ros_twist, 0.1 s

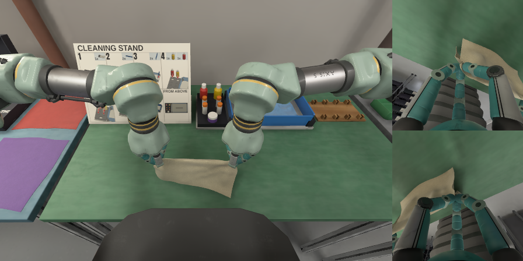R 370 -111 113, 0 -3 -100, -87 -50 1, 0, tips 0 -14 145, 6 -1 148, -4 0 147. L 368 111 113, 0 3 -100, 86 -51 -1, 5, tips 0 20 144, 5 2 148, -4 5 147. Base. Head 0 48. Camera 105 0 537, 67 0 -75, 0 -100 0

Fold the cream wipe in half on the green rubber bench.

right_twist: {linear: {x: -0.058, y: 0.002, z: 0.073}, angular: {x: 0.00, y: 0.00, z: 0.00}}
right_gripper: {position: 0.012}
right_thumb: {thumb_x: 0.000, thumb_y: 0.000, thumb_z: 0.000}
right_index: {index_x: 0.000, index_y: 0.000, index_z: 0.000}
right_middle: {middle_x: 0.000, middle_y: 0.000, middle_z: 0.000}
left_twist: {linear: {x: -0.061, y: 0.002, z: 0.074}, angular: {x: 0.00, y: 0.00, z: 0.00}}
left_gripper: {position: 0.022}
left_thumb: {thumb_x: 0.000, thumb_y: 0.000, thumb_z: 0.000}
left_index: {index_x: 0.000, index_y: 0.000, index_z: 0.000}
left_middle: {middle_x: 0.000, middle_y: 0.000, middle_z: 0.000}
cmd_vel: {linear: {x: 0.000, y: 0.000}, angular: {z: 0.00}}
head: {pan: 0.00, tilt: 0.00}
